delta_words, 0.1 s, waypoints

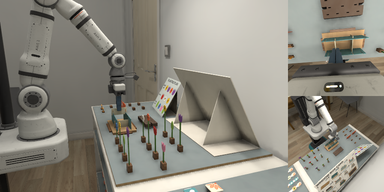R -123 267 978, 0 100 0, 29 0 -96, 1. Camera 359, 0 21 98, 100 1 0

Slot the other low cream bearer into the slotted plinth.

R down 7 tipaway 0 close 1
